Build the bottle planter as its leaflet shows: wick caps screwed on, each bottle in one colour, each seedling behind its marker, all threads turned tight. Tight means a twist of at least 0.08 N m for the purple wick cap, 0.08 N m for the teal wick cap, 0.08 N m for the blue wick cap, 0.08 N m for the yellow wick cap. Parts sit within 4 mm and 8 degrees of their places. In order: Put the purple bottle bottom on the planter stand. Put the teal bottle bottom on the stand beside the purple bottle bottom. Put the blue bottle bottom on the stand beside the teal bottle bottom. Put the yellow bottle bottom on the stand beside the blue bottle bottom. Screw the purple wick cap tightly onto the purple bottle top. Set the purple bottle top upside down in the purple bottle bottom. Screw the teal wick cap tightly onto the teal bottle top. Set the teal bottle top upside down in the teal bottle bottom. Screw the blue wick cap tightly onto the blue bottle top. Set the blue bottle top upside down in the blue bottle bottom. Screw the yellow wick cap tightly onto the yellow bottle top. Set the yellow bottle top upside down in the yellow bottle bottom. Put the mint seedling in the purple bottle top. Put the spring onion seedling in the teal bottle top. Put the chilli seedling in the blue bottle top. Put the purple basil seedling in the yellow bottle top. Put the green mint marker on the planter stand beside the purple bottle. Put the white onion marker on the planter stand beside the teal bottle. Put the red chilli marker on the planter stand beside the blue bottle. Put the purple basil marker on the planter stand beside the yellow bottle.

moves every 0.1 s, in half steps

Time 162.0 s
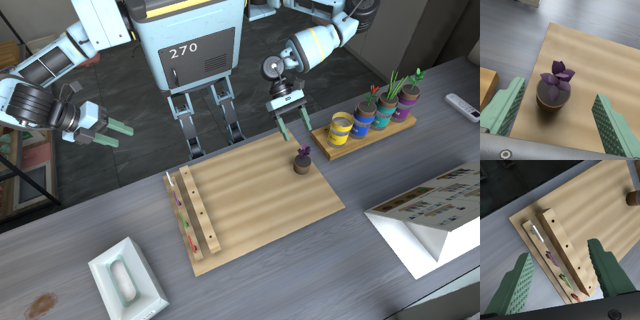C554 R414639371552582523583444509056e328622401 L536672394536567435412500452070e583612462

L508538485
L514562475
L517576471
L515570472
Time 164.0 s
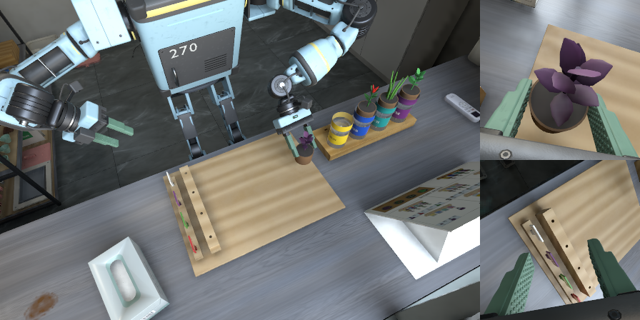C554 R414639371552582523583444509056e328622402 L541681384536567435412500452057e581616460

L504396503
L515400512e519438529
L532410524
L554436540
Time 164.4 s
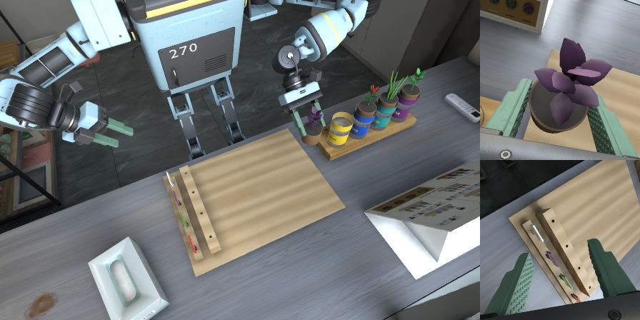C554 R414639371553582523583444509056e328622401 L545659387536567435412500452057e586603467

L575464554
L585486562
L585496562
L582500559
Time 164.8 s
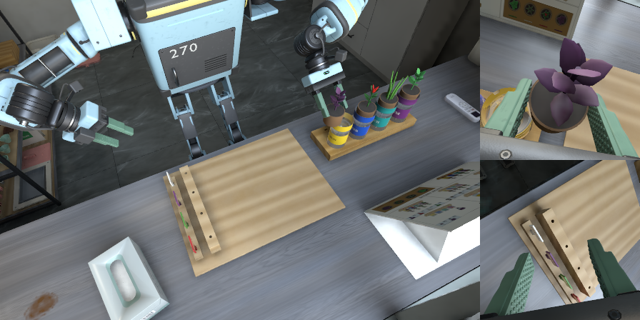C554 R414639371553582523583444509056e328622402 L565654402536567435412500452057e592602493

L572506553
L550518537
L524526517
L509518504
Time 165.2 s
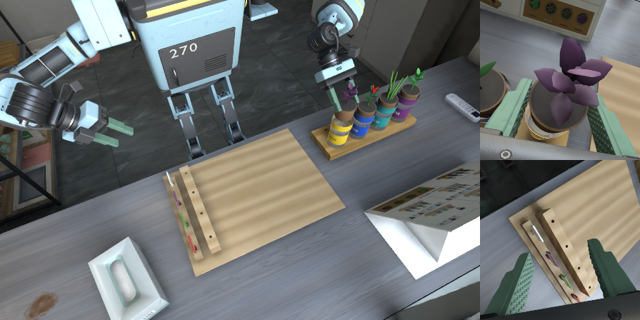C554 R414639371552582523583444509056e328622402 L574658409536567435412500452057e592605509

hold
L500502500
hold
L500502500
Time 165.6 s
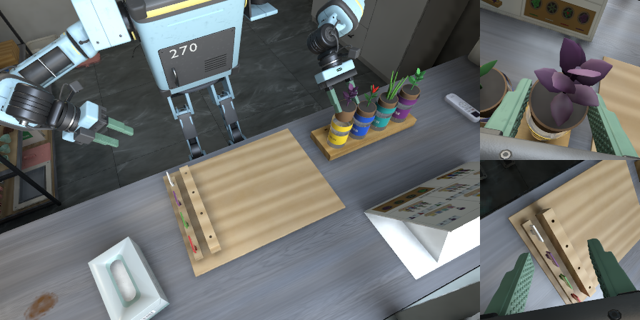C554 R414639371552582523583445509056e328622401 L574659409536567435412500452057e592605509

L500512500
L500526500
L500532500e501504493
L500534500e502500490
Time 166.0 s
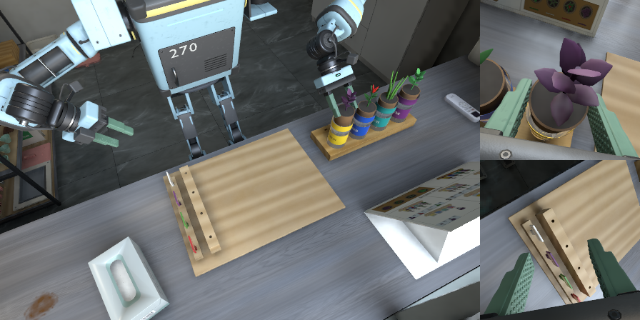C554 R414639371552582523583445509056e328622402 L574664409536567435412500452057e592606508

L502530499
L500528500500500500513
L498516501
L500506500
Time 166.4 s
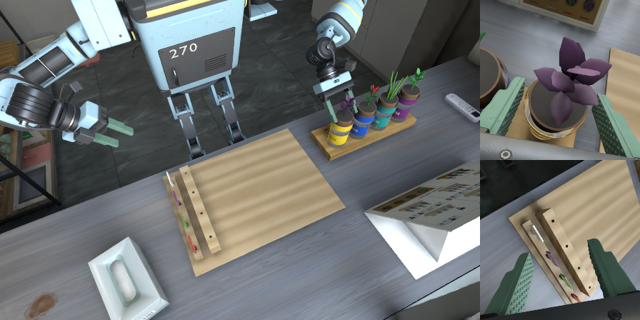C554 R414639371552582523583444509056e328622401 L574669408536567435412500452070e592607506

hold
hold
hold
L493488513
L484476526503500501500
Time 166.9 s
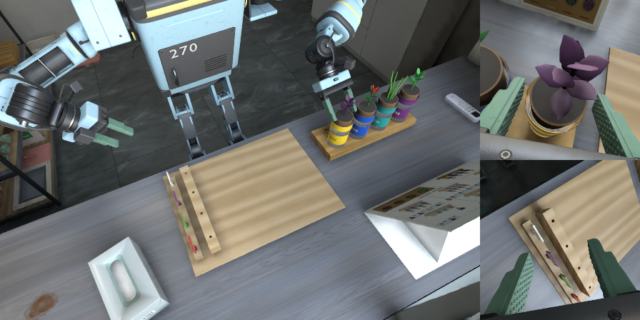C554 R414639371552582523583445509056e328622401 L574668409536567435412500452070e592607507

L474462542510498506500
L460456549519496511500
L439462535526492516500
L423476512531488518500
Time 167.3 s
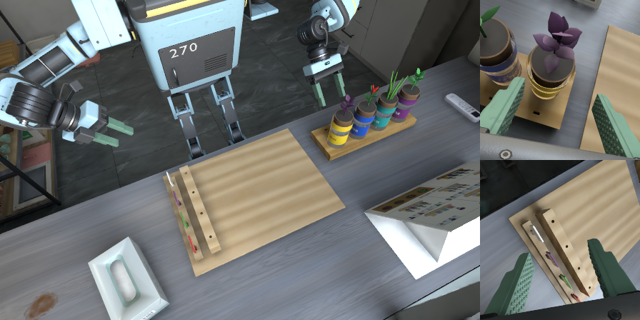C554 R414639371552582523583444509056e328622401 L565660418532577445414499449070e592604509

L418490479524490512500
L417502452512494505500e490476361
L420510440501498502500e480486367
L424514435492506497500e469500381
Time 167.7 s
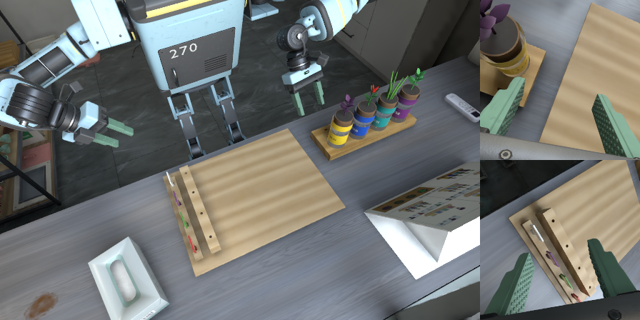C554 R414639371552582523583445509056e328622401 L545660408530583454417500445070e590599481

L425520432486518494500
L426524430480528492500
L427526432476538492500
L429526435476542492500
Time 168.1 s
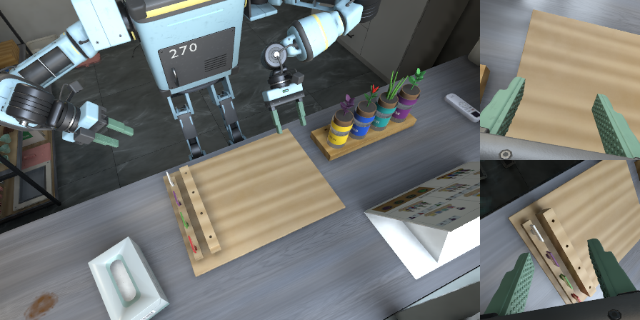C554 R414639371552582523583445509056e328622401 L529666393522573436406498466070e583604463

L433526442476542492500
L442522451478540493500e485524474
L457516464484530495500e492514484
L472510476487520497500
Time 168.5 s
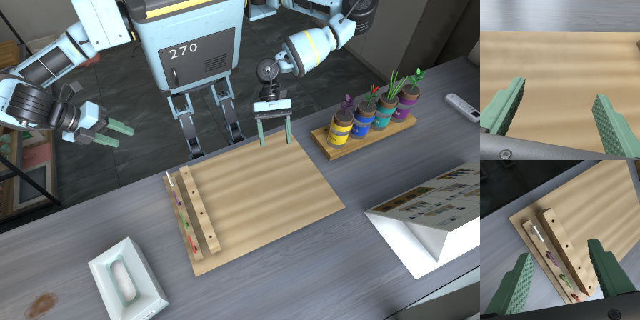C554 R414639371552582523583445509056e328622401 L517670383508563423400500490070e579609456

L487504488493512499500
hold
hold
hold
hold
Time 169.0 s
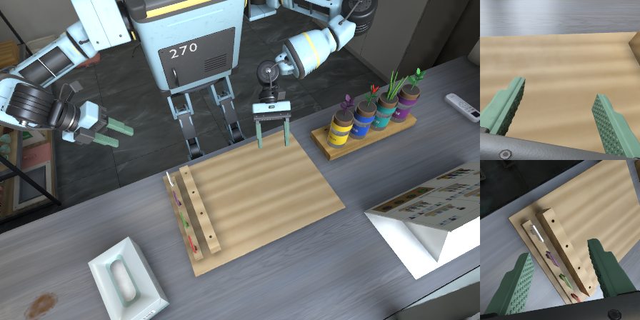C554 R414639371552582523583444509056e328622401 L516670382505561421400500494070e579610456

B501497500
B504490500
B507483500
B509478500
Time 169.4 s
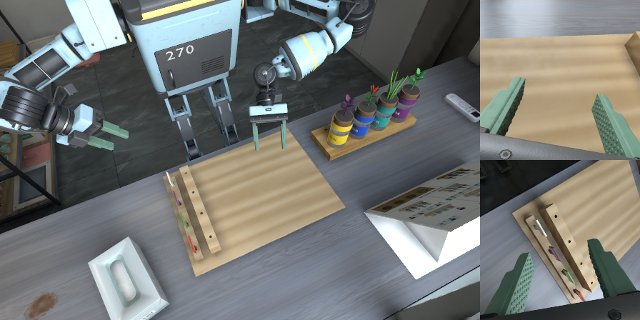C554 R410639367552582523583445509056e325622398 L512670378505561421400500494070e576610453

B510473500
B512469500
B513467501
B513466501
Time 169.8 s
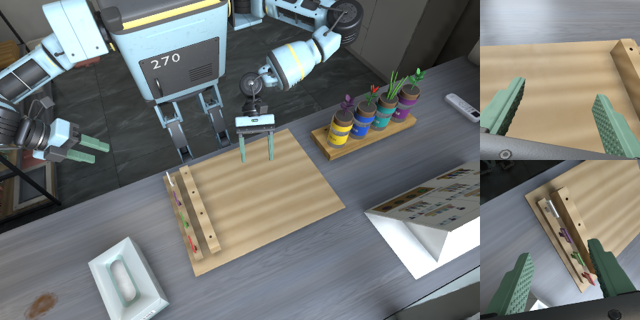C554 R400639356552582523583445509056e315622388 L502670368505561421400500494070e567610443

B513467500
B512470500
B510474500
B508478500
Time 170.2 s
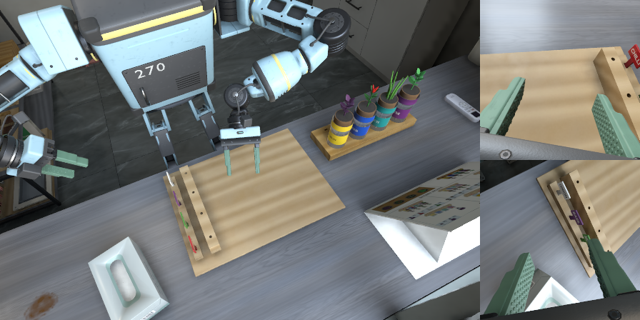C554 R390639346552582523583444509056e305622378 L492670358505561421400500494070e556610432

B506484500
L501500502 B504490500
hold
hold
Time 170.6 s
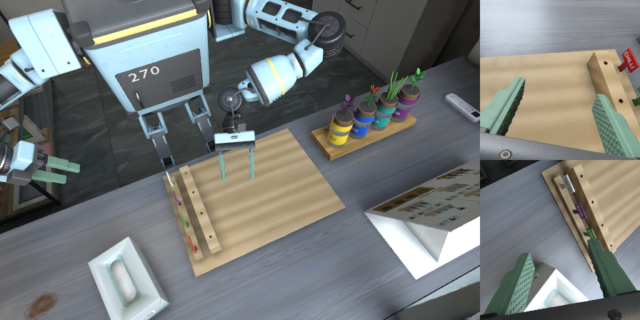C554 R387639343552582523583444509056e301622374 L489670355505561421400500494070e552610429

hold
hold
hold
L493502495500508500497
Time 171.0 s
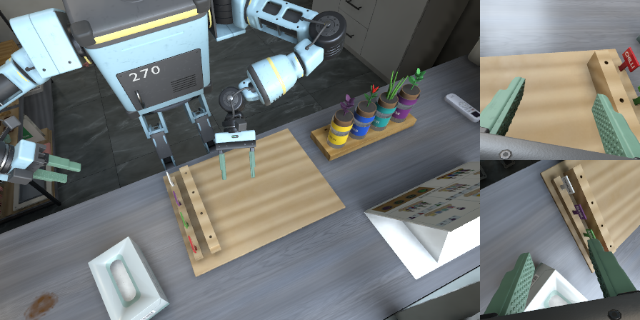C554 R387639343552582523583444509056e301622374 L489670355504561421400500495070e553610429

L487506491498520501500
L478508487498532501497
L469510482498540501500
L462514479496548502497
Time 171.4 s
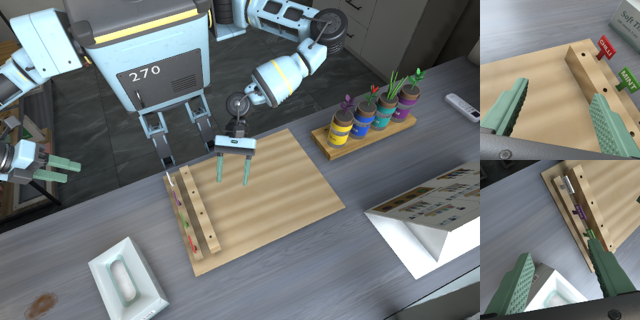C554 R387639344552582523583444509056e301622374 L483673352483560422402499521061e554609430

L461516477496550502500
L460516478498552501497
L456518480498552501500
L453518479496552502500
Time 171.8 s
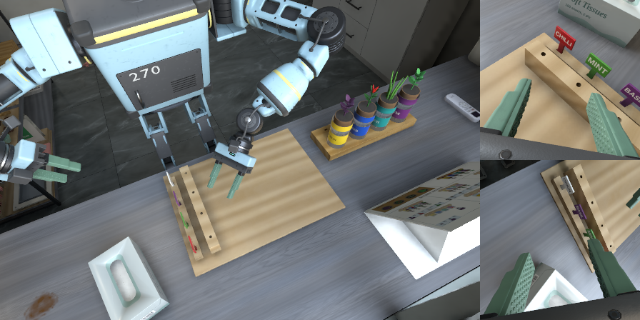C554 R387639344552582523583445509056e301622374 L475676347457559431415499553058e552606427

L453522479497552504500
L452522480499550503500
L447526480498550501500
L441532476498548501500
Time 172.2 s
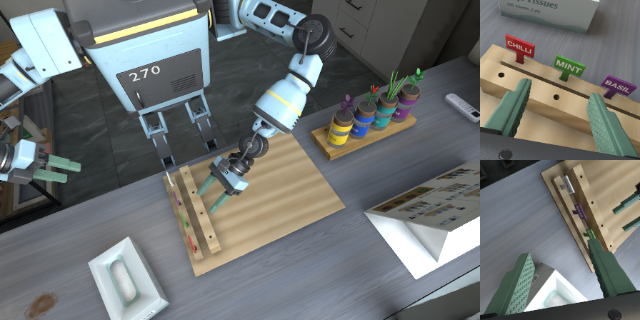C554 R387639344552582523583445509056e301622374 L463682342431557455446500584058e542604415

L441534476498540501500
L454528481498524501500
L469520487498510501500
L484512495
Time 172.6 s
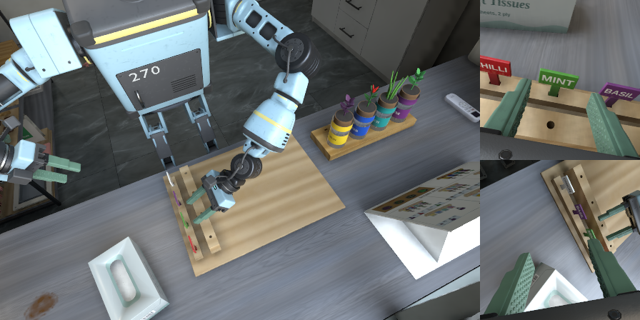C554 R387639343552582523583445509056e301622374 L453688338424556467460500592058e531609406

L495504498500500500500
hold
hold
L491508496
L480516488
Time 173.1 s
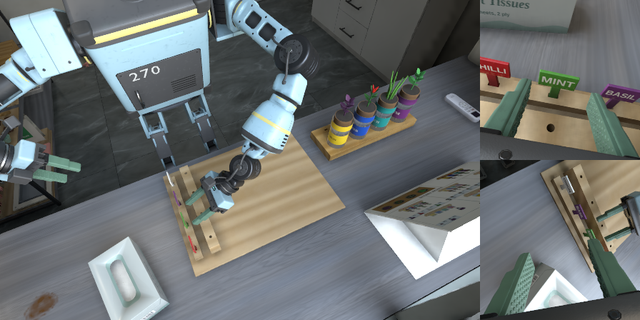C554 R387639343552582523583444509056e301622374 L453688338424556467460500592058e530611405

L470522486
L469524484500500500496
L470522486
L477516489
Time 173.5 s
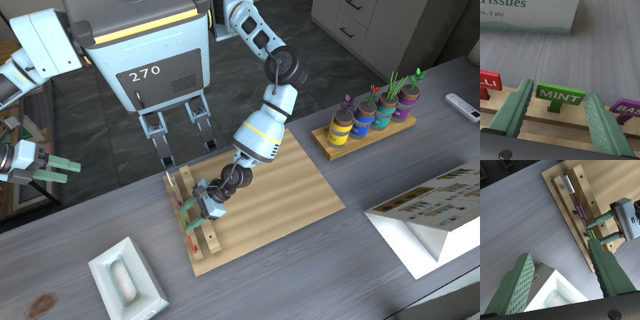C554 R387639343552582523583445509056e301622374 L446694334424556467460500592054e523616402

L488508495500500500496
hold
L500500500500500500496
hold
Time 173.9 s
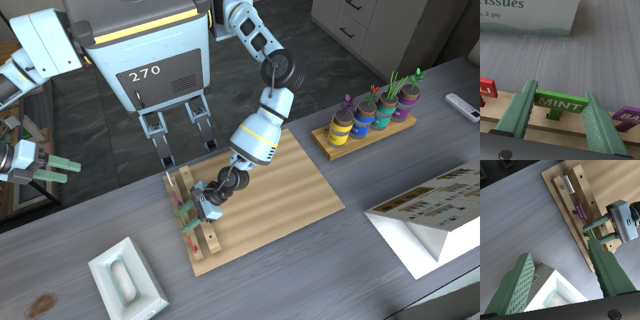C554 R387639343552582523583445509056e301622374 L445695333424556467460500592046e522617401

L500500500500500500496
hold
L502498499
L503480501
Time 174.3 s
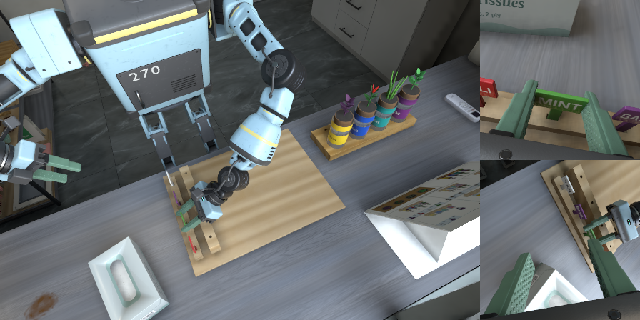C554 R387639343552582523583444509056e301622374 L445694333424556467460500592046e522617401

L505458502
L512432505500498500500
L522418511e530426514
L547424521499494503500e550432533
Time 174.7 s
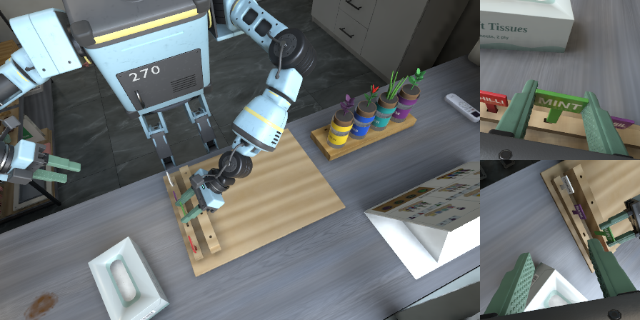C554 R387639343552582523583444509056e301622374 L447681334425556466459500591046e527605403

L571448534497488504500
L589482538497482504500
L594508540498476505500
L596524543496468506500
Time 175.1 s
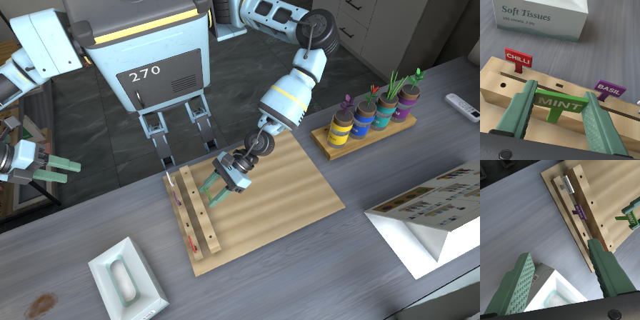C554 R387639343552582523583444509056e301622374 L468676344430553452444500583046e544602417

L593526542496462504500
L592528545497458504500
L591526550497456504500
L590522558496458502500
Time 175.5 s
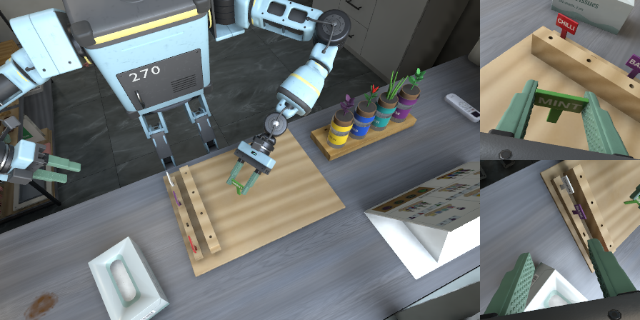C554 R387639343553582523583444509056e301622374 L486681353445550433423500564046e559616442

L587518561496458502500
L586514568496460502500
L583508570498464501500
L580504574499468503500
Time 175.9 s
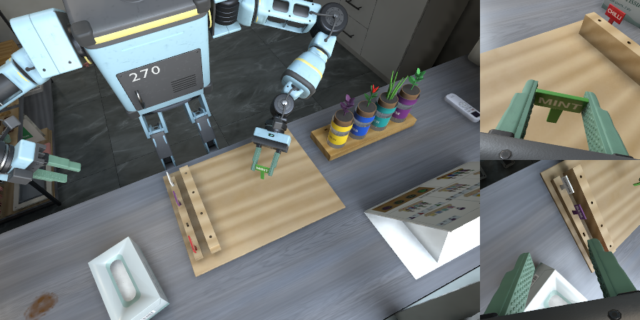C554 R387639344553582523583444509056e301622374 L508684370470548418406500535046e563625470

L576502576499470503500
L575502576500470500500
L576500578500472500500
L577500580498474501500
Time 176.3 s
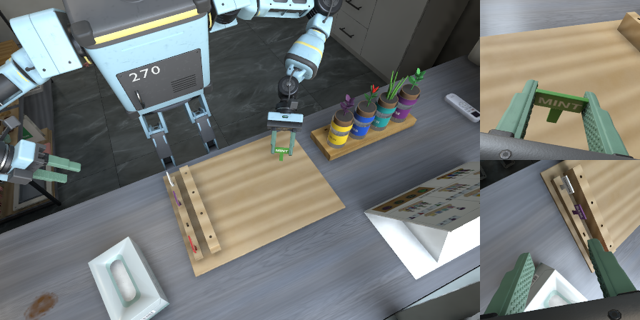C554 R387639343553582523583444509056e301622374 L523684386486548413401500516046e562620492

L575500581498474501500
L572498580498476501500
L575496581497476499500
L575498581497478499500
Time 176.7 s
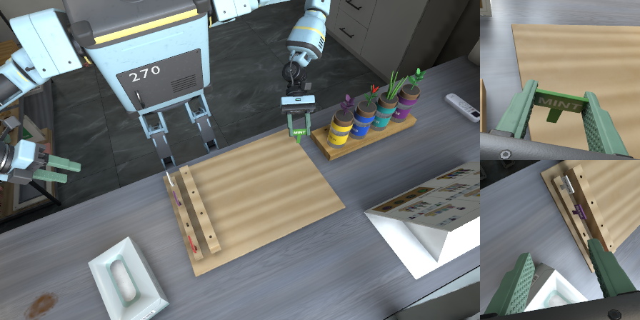C554 R387639343552582523583444509056e301622374 L541683406504546411400500495046e559607506

L577498580496478500500
L580500578493478499500
L582500573491482500500
L587500566493484499500
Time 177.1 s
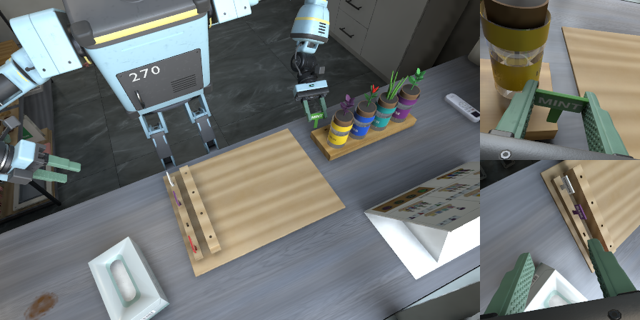C554 R387639344552582523583444509056e301622374 L556683421516542411402500482046e556596512

L595498559495486498500
L598496551497488499500
L598496547501490502500
L599494544504490503500e493490508
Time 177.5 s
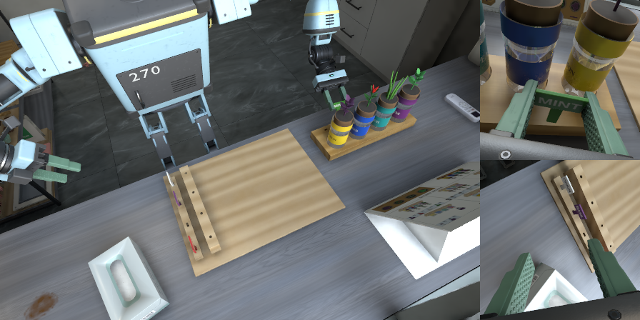C554 R387639343552582523583444509056e301622374 L580682434524541412404499473046e554591514

L602492542505490502500
L603494540505490502500
L605496539507490501500
L603498535507490501500
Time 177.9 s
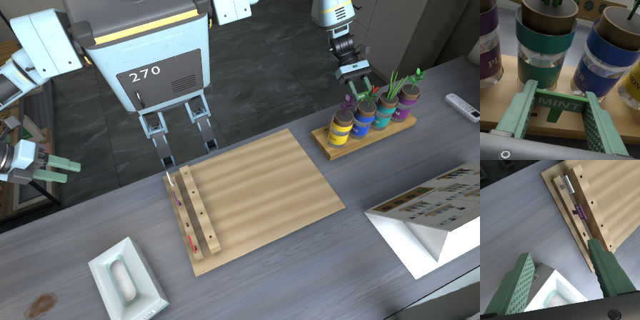C554 R387639343552582523583444509056e301622374 L603681443530545416406500466046e554590513

L602498533507490501500
L599504528505490502500
L593512520505492502500
L571516511505494502500
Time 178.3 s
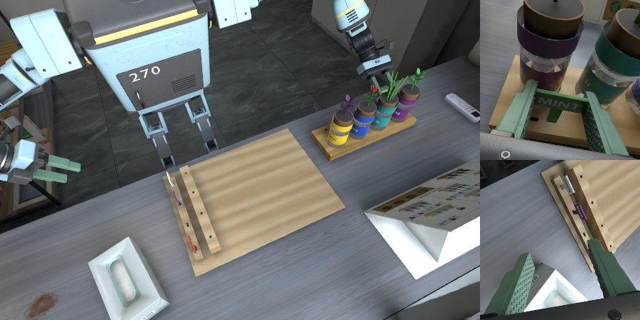C554 R387639343552582523583444509056e301622374 L624682448534549420408500461046e557596509

L547516503
L520510499
L506502499
hold
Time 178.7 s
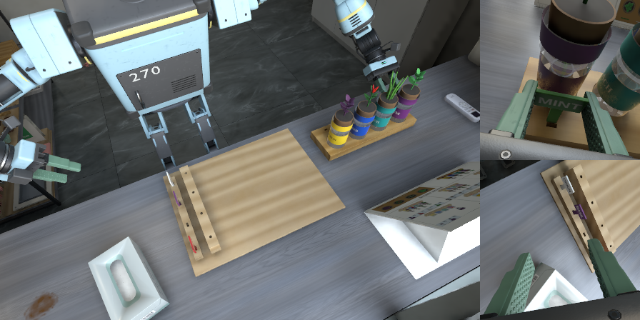C554 R387639343552582523583444509056e301622374 L628684449535550421408500460046e559601507

hold
L497504499503500501504
L497508499505500502500
L497510499505500502500
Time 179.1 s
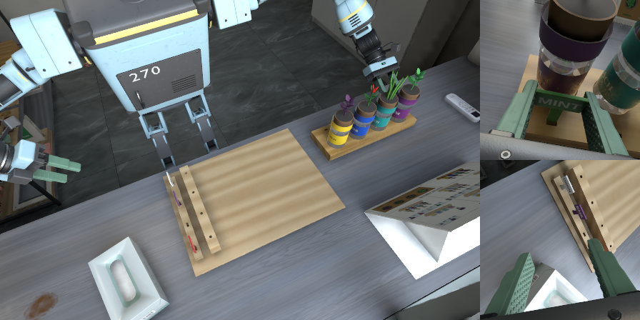C554 R387639343552582523583445509056e301622374 L628685449534552422408501460045e559601507

L497510499
L499510498503500501500
L499510498
L500510496
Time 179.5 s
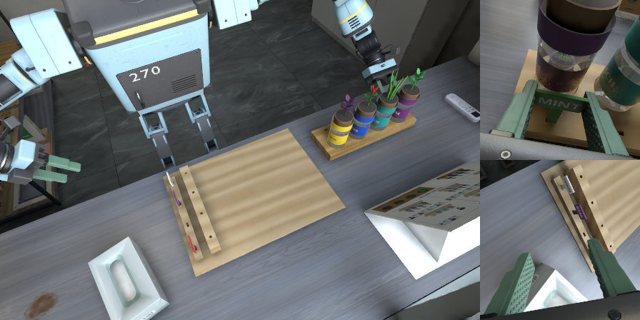C554 R387639343552582523583444509056e301622374 L628687448534554423408501460045e559602507

L500512496
L500510500
L498510501
L500508500
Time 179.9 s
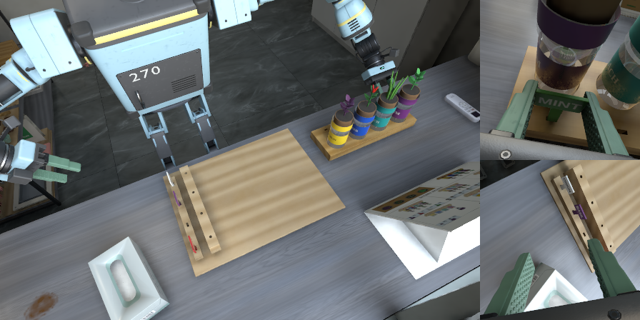C554 R387639343552582523583444509056e301622374 L628689448534553423408501460045e559604506

hold
hold
hold
L500508500
L500518500
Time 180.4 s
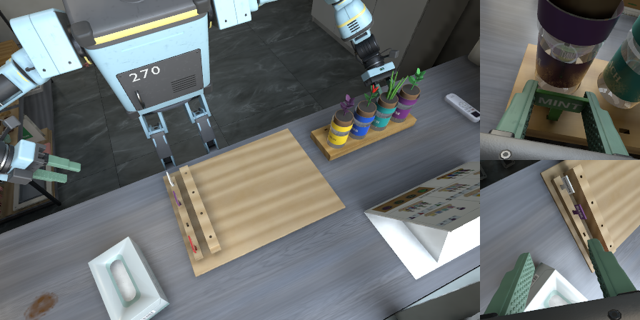C554 R387639343552582523583444509056e301622374 L628691448534554423408501460045e559605506

L500522500
L500520500500500500511
L498512501
hold
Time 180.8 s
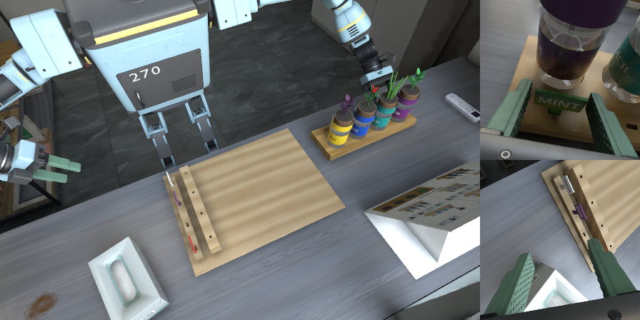C554 R387639343552582523583444509056e301622374 L628694448534553423408501460056e560608505

hold
hold
hold
L494488514
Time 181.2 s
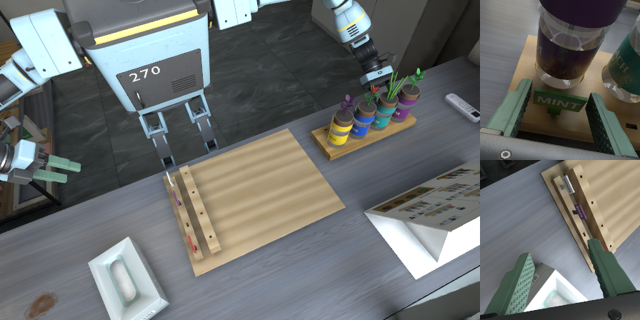C554 R387639343552582523583445509056e301622374 L627694448534553423408501460056e560608505

L484476531
L467466541497502499500
L447462541
L423468512495506498500e482444527
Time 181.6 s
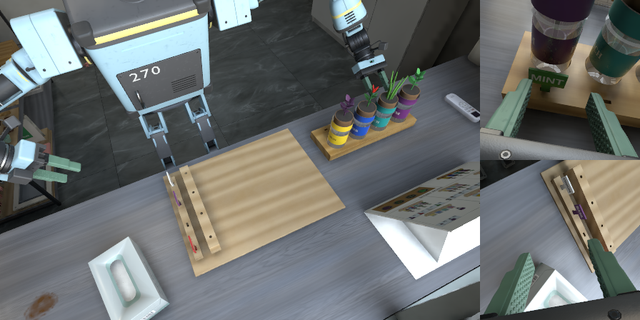C554 R387639344552582523583445509056e301622374 L620688456534553422408501461056e558596509

L407482476490508498500
L401490456490508498500
L401494451492510497500
L402494449492510497500
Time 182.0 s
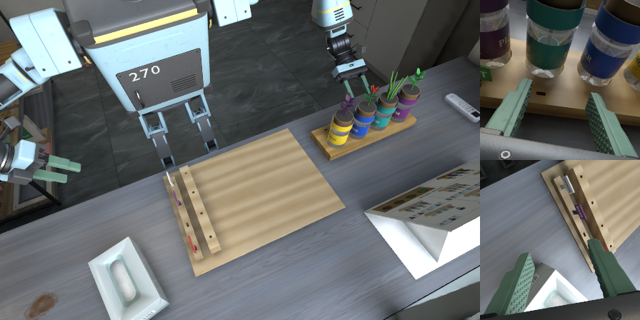C554 R387639343552582523583445509056e301622374 L599685448530546417406500466056e555590513

L404496448492510497500
L403498446493510499500
L404496443493510499500
L406496442496510500500
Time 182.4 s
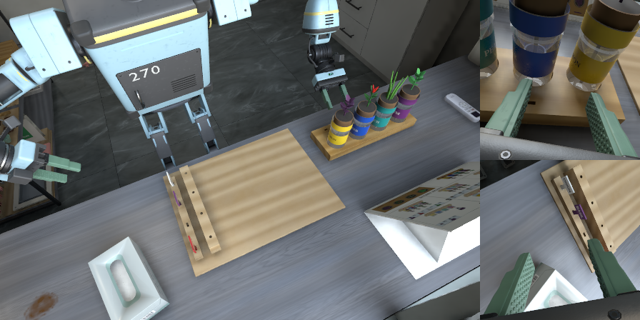C554 R387639343552582523583445509056e301622374 L575684435524541412404500473056e554590513

L408496443497510499500
L408496439500510500500
L411496435503512501500
L415496431505516502500
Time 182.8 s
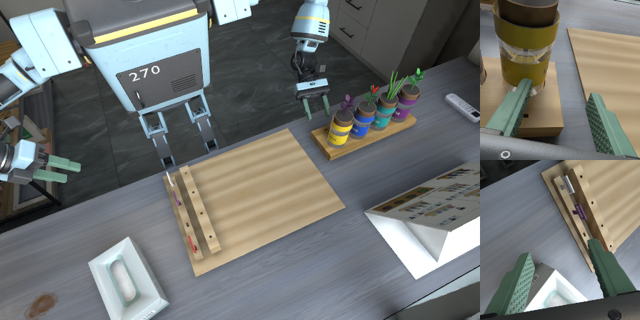C554 R387639344552582523583445509056e301622374 L556683421517542411402500481056e556595512

L419498424507518501500
L422500421507520501500
L423502420505522502500
L426502421504524500500
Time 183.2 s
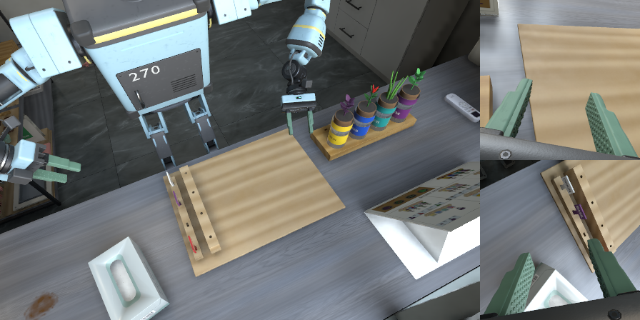C554 R387639343552582523583445509056e301622374 L538683403503546411400500497056e559605506

L424504422502526499500
L421504424502526499500
L420502426502526499500e509560439
L416502428502530499500e509552430
